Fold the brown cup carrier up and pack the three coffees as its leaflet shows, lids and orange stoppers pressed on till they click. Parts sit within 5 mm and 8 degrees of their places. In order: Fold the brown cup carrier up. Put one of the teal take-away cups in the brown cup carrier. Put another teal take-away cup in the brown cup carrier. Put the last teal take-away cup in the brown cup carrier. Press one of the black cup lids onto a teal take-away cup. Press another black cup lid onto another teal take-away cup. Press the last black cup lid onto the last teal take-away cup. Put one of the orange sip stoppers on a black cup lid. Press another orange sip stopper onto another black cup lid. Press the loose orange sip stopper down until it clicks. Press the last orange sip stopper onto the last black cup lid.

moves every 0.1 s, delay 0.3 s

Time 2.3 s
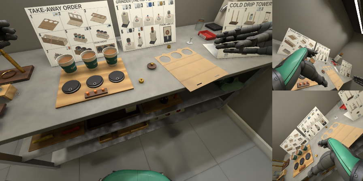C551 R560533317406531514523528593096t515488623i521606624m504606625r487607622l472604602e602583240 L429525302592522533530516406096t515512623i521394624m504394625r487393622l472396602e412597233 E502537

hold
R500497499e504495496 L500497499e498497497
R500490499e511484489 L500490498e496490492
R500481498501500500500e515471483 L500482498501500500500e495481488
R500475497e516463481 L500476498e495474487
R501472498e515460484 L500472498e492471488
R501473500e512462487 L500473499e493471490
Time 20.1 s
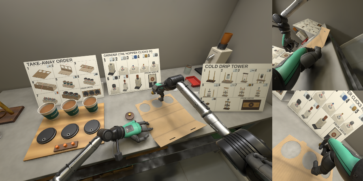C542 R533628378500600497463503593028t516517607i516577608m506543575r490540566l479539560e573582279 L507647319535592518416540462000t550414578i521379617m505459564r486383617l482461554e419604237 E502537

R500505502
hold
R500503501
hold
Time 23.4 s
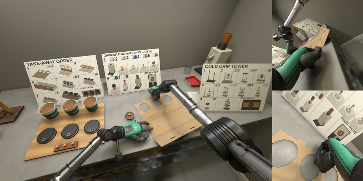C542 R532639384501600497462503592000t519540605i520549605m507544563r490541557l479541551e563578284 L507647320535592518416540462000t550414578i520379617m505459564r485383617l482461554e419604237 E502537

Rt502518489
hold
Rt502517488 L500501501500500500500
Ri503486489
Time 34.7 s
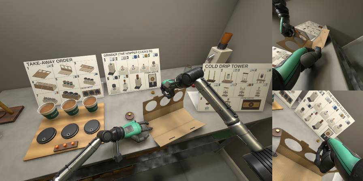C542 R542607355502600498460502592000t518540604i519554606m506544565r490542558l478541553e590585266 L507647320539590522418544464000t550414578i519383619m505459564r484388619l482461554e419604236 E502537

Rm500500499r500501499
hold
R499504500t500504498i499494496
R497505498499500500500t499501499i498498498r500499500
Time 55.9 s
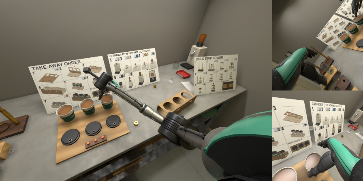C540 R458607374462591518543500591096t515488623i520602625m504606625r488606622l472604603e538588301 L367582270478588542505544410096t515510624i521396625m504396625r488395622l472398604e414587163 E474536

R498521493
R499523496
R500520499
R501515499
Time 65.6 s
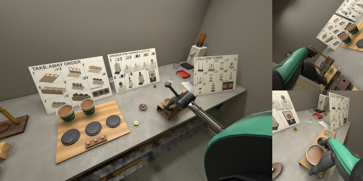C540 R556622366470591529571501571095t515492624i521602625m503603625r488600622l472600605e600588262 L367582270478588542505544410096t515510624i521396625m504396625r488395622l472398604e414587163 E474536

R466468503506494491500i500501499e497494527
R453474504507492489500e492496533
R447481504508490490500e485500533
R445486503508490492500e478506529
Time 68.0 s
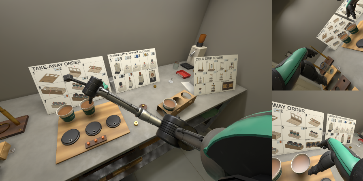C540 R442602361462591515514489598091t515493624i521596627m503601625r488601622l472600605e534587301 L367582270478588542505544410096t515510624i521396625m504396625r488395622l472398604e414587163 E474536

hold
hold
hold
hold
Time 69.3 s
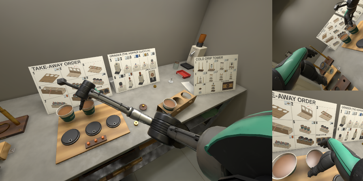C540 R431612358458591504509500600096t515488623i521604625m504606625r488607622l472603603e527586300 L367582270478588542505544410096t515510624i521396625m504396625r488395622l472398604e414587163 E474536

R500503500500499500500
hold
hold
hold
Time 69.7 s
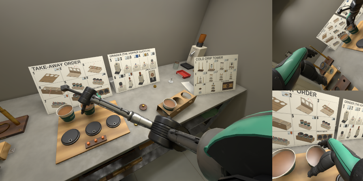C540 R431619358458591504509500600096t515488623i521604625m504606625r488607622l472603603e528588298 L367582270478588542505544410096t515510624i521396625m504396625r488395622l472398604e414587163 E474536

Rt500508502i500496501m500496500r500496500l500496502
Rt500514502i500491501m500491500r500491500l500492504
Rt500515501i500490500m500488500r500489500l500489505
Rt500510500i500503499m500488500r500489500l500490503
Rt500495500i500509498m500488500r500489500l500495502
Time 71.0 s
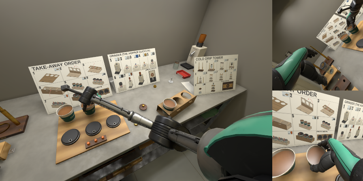C540 R432618359458591503509500600071t514507625i521595627m504591625r488592622l473592608e528588298 L367582270478588542505544410096t515510624i521396625m504396625r488395622l472398604e414587163 E474536

R550476516500502500500e537500509
R551479515499502500500e537499506
R551479515500503500500e537498504
R551480514500503500500e537496503
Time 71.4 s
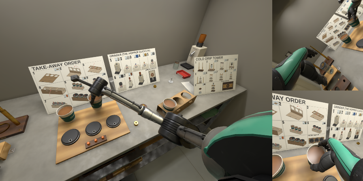C540 R446608363458591505511500599069t515509625i520594626m504592625r488591622l473593608e538588302 L367582270478588542505544410096t515510624i521396625m504396625r488395622l472398604e414587162 E474536

R552481514500503500500
R553482514499503500500
R553483514499503500500
R553484513500503500500
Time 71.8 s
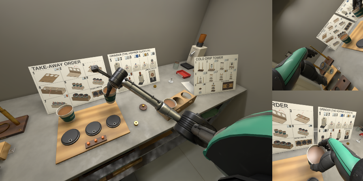C540 R467599369458590507515500599069t515509625i520594626m504592625r488591622l473593608e553587303 L367582270478588542505544410096t515510624i521396625m504396625r488395622l472398604e414587162 E474536

R553484513500503499500
R554485512500503499500e537487495
R554485512500503500500e538486493
R554486511500503500500e536486490
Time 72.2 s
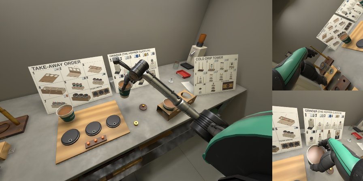C540 R489593374458590508519500598069t515509625i520594626m504592625r488591622l473593608e568585302 L367582270478588542505544410096t515510624i521396625m504396625r488395622l472398604e414587162 E474536

R554487511500503500500e533486488
R555488510500504500500
R555490510500504500500
R555490509500504500500
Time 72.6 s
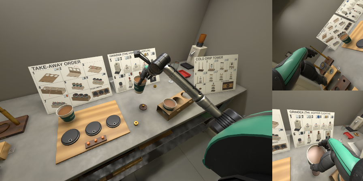C540 R511588379459591510523500597069t515509625i520594626m504592625r488591622l473593608e583580299 L367582270478588542505544410096t515510624i521396625m504396625r488395622l472398604e414587162 E474536

R555491508500504499500
R556494507500504499500
R556499504500504500500
R555504501500505500500
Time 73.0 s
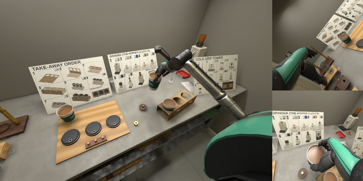C540 R534584383459590512529500596069t515509625i520594626m504592625r488591622l473593608e595574293 L367582270478588542505544410096t515510624i521396625m504396625r488395622l472398604e414587162 E474536

R553511496500505499500
R551519492500505499500
R545526488500505500500
R537529487500505500500
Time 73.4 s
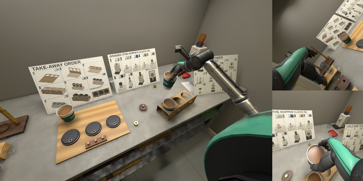C540 R556585385460590515535500594069t515509625i520594626m504592625r488591622l473593608e603573284 L367582270478588542505544410096t515510624i521396625m504396625r488395622l472398604e414587162 E474536

R524526489500504499500
R513519493
R505510497
R501503499499501500500
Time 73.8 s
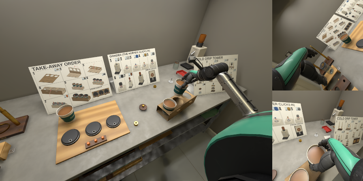C540 R574595380461590518541500591069t515509625i520594626m504592625r488591622l473593608e604580272 L367582270478588542505544410096t515510624i521396625m504396625r488395622l472398604e414587163 E474536

hold
hold
R498509499
R496520498
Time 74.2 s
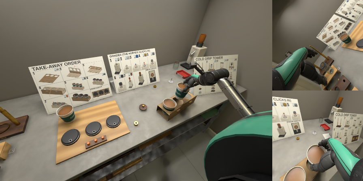C540 R576599379462591518542500591069t515509625i520594626m503592625r488591622l473593608e603582269 L367582270478588542505544410096t515510624i521396625m504396625r488395622l472398604e414587162 E474536

R497529497
R499530498
R500531499
R500530499
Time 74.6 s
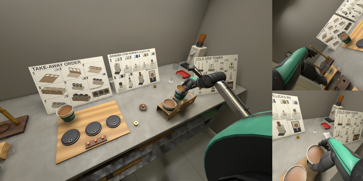C540 R575605379462591517542500591069t515509625i520594626m503592625r488591622l473593608e603583268 L367582270478588542505544410096t515510624i521396625m504396625r488395622l472398604e414587162 E474536

R500527499
R500522499
R500512500
hold
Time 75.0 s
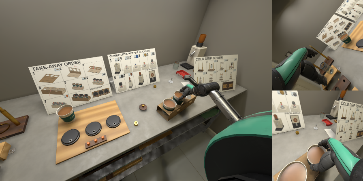C540 R575618379461591517542501591069t515509625i520594626m503592625r488591622l473593608e600587265 L367582270478588542505544410096t515510624i521396625m504396625r488395622l472398604e414587162 E474536

R500503499
hold
R500503499t500523497i499487501m501492500
Rt500508500i500496501m500497500
Rt500499500i500501500m500501500r500501500
Rt500499500i500501500m500501500r500502500l500501499
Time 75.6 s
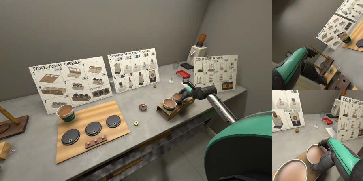C540 R575622379462591518543500590070t517508625i521595626m504592625r488591622l473593608e599588264 L367582270478588542505544410096t515510624i521396625m504396625r488395622l472398604e414587163 E474536

R500503499t500499500i500501500m500502500r500503500l500502499
Rt500498500i500501501m500502500r500503500l500503499
Rt500493500i500503500m500505500r500506500l500506498
Rt499488500i500506499m500507501r500507500l500507497
Ri500505498r500505500l500504498
Rt499494499i500506498m500502500
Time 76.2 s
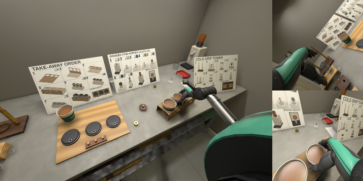C540 R575622379462591518543500590076t517506625i521599626m504594624r488594622l473595607e599588264 L367582270478588542505544410096t515510624i521396625m504396625r488395622l472398604e414587163 E474536

R499497500
R500483500i499504499e506494502
R497468501501500500500i499500500e509491505
R481462501503499498500i500498501
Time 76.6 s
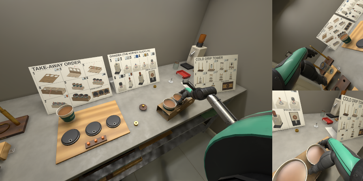C540 R575622379462591518543500590094t516494625i521605625m503601625r488601622l473601604e599588264 L367582270478588542505544410096t515510624i521396625m504396625r488395622l472398604e414587163 E474536

R463464501505500496500i501497501
R450469501507500495500i501496501
R446474500507499494500i500496501
R444477500507499495500i500497500
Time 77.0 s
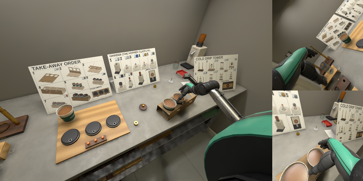C540 R572612379462591519542499591095t515493624i520606624m503600625r488601622l473601604e601586266 L367582270478588542505544410096t515510624i521396625m504396625r488395622l472398604e414587163 E474536

R444478499507499496500i500498500
R443480498506498496500
R443481497506498496500
R443482497506497497500e475503527
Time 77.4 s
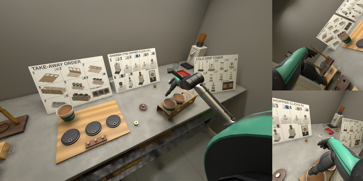C540 R551601379470591528542486590093t515493624i521601625m503600625r488601622l473601604e597587273 L367582270478588542505544410096t515510624i521396625m504396625r488395622l472398604e414587163 E474536

R443484496505497497500e471504526
R443485496504497498500e466505525
R442486495504496498500e462505522
R442488494504496498500e460504520
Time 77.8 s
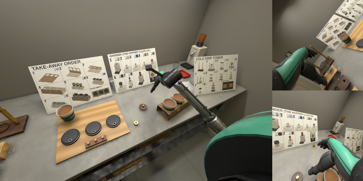C540 R528593378474590535538476589092t515493624i521600625m503600625r488601622l473601604e588589283 L367582270478588541505544410096t515510624i521396625m504396625r488395622l472398604e414587162 E474536

R442489493504496498500e459503518
R442490492503495499500e459501515
R442491492503494499500e458499513
R442493491502494500500e459498510
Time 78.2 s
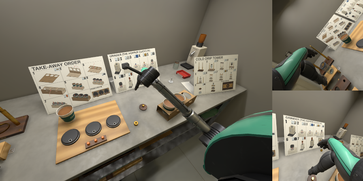C540 R504587377475589540533469589092t515493624i521600625m503600625r488601622l473601604e572591293 L367582270478588542505544410096t515510624i521396625m504396625r488395622l472398604e414587162 E474536

R442495490502494500500e459497508
R442495490501493500500e460495506
R443498489500493500500e461494504
R444501487498492501500e464492503
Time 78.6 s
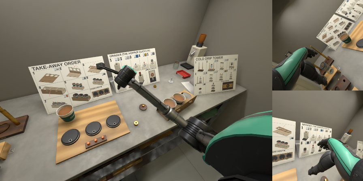C540 R480583373474587541526465590092t515493624i521600625m503600625r488601622l473601604e555591299 L367582270478588541505544410096t515510624i521396625m504396625r488395622l472398604e414587163 E474536

R444504485497491502500e472486508
R446507484496490502500e479480513
R448511483494489502500e478483509
R449515481492488502500e474490500
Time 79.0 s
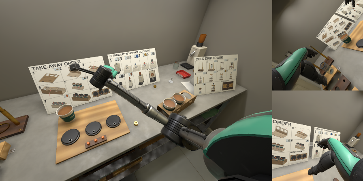C540 R456583369471588538517466592092t515493624i521600625m503600625r488601622l473601604e539588301 L367582270478588541505544410096t515510624i521396625m504396625r488395622l472398604e414587162 E474536

R450519479490487502500
R452522478489486502500
R454525478488486502500
R457528478487486502500e477490495
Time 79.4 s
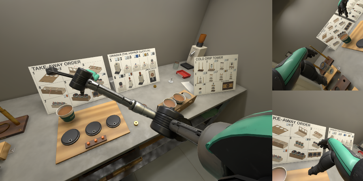C540 R434587361464589526504473596092t515493624i521600625m503600625r488601622l473601604e528582304 L367582270478588541505544410096t515510624i521396625m504396625r488395622l472398604e414587162 E474536

R462529479487487501500e483483502
R473526485490490501500e489483506
R483520491493494501500e494488505
R493512496496497501500e498493504
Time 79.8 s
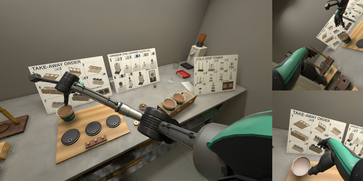C540 R414597351459591503485489598092t515493624i521600625m503600625r488601622l473601604e517579301 L367582270478588542505544410096t515510624i521396625m504396625r488395622l472398604e414587163 E474536

R498505498e501496504
hold
hold
hold
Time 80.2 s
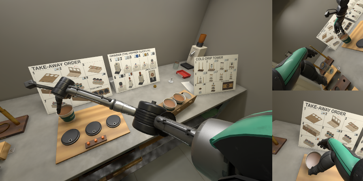C540 R405606346459591489474500597092t515493624i521600625m503600625r488601622l473601604e513573303 L367582270478588541505544410096t515510624i521396625m504396625r488395622l472398604e414587162 E474536

hold
R501508499t500498500i500502500m501502500r500502500l499501500e502499502
R501516499t500495499i500506499m501506500r500506500l499504498e503499503
R501522500e502501500
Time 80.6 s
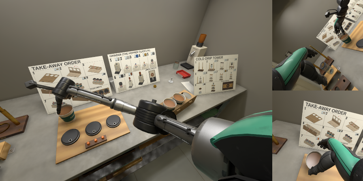C540 R405606346459591489474500597092t515493624i521600625m503600625r488601622l473601604e514573303 L367582270478588542505544410096t515510624i521396625m504396625r488395622l472398604e414587162 E474536

R501523500t500497499
R500521499
R500518499
R500509500
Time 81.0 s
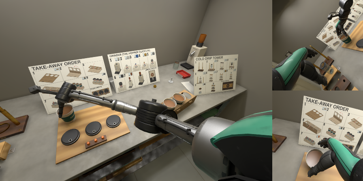C540 R405613346459591489474500597096t515489623i521606624m504606625r487607622l472604602e514573304 L367582270478588542505544410096t515510624i521396625m504396625r488395622l472398604e414587163 E474536

hold
hold
hold
Rt500510501i500494501m500494500r500494500l501496502
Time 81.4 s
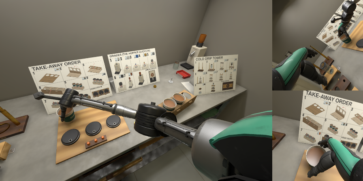C540 R405619346459591489474500597096t515488623i521606624m504606625r488607622l471605602e514575302 L367582270478588542505544410096t515510624i521396625m504396625r488395622l472398604e414587163 E474536

R500500500t500516501i500489501m500488500r500489500l501492504
Rt500515501i500488501m500487501r500489500l501492504
Rt500512500i500488500m500487500r500489500
Rt500502500i500499500m499500500l500494503
Rt500511501i500498501m500501500
Rt501525499i499490501m500498500
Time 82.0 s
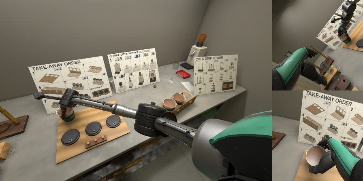C540 R405619346459591489474500597079t515502624i521595625m504595625r488597622l472598606e514575302 L367582270478588542505544410096t515510624i521396625m504396625r488395622l472398604e414587163 E474536

Rt502538495i499481501m500492500
R504493502500499500500t502534494i499479500m500491499
R510482505500498500500t503534493i500477499m500489499r500498500l500498501
R521473511500497500500i500476499
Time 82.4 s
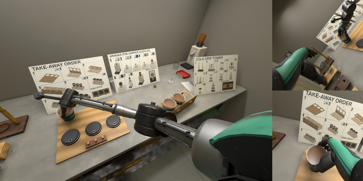C540 R405619346459591489474500597071t515507625i521594626m504593625r488590622l472592608e514575302 L367582270478588542505544410096t515510624i521396625m504396625r488395622l472398604e414587163 E474536

R535471517500496500500
R546474521500496500500i499478500e544499521
R550477522500496500500t503531495i499481500m500490499e547497519
R550479522499496500500t503527496i499483500m500491499e546496515
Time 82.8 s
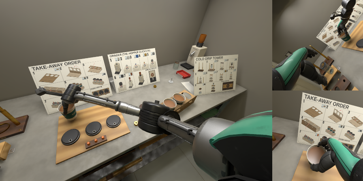C540 R409613348460591488472500596069t515509625i521593625m504592625r488588622l472590609e519574305 L367582270478588542505544410096t515510624i521396625m504396625r488395622l472398604e414587162 E474536

R550480521499497500500t503525497i499484501m500492500e544496510
R551482520499498500500t502523498e544495508
R552482520t502522498m500493500
R553483520500499500500
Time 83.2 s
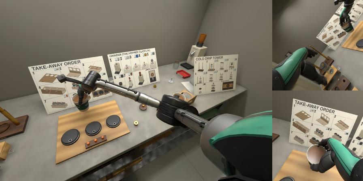C540 R429604356460591486467500594069t515509624i521593625m504592625r488588622l472589609e537574312 L367582270478588542505544410096t515510624i521396625m504396625r488395622l472398604e414587162 E474536

R553483519t502529496i500481500m501492499
R553484518t503534494i500479500m501491499
R553484518499501500500t503535493i500478499m500490499
R554486518499502500500e539487495
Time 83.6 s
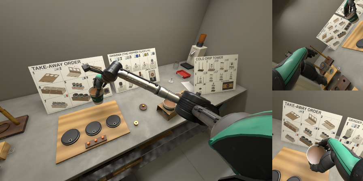C540 R450597364460591485465500594070t515508625i521593625m504592625r488588622l472589609e555572314 L367582270478588542505544410096t515510624i521396625m504396625r488395622l472398604e414587162 E474536

R554487517500502500500i499478500e539485493
R554486516500503500500t503532494i499479500
R554487515500504500500t502529496i499482501m501491500
R555488515500504500500t502525497i500484501m501492500
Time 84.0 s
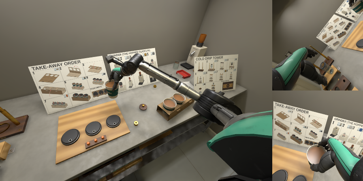C540 R472591371460591486466500594069t515509624i521593625m504592625r488588622l472589609e571568313 L367582270478588542505544410096t515510624i521396625m504396625r488395622l472398604e414587162 E474536

R555488514500504500500t502523498i500485501m501493500
R555488514500505500500t501521498i500483501
R555490513499506499500
R556491512500507499500t502528496i499481500m500491499
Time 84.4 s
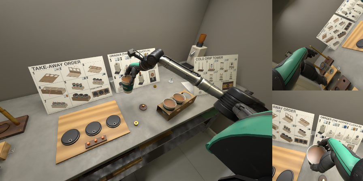C540 R494586378459591488471500596069t515509624i521594625m504592625r488588622l472589609e586562308 L367582270478588542505544410096t515510624i521396625m504396625r488395622l472398604e414587162 E474536

R556492511500508500500t503534494i499479500m500490499
R556493510500509500500t503535493i499478499
R557494509500510500500
R557496508500511499500i499478500
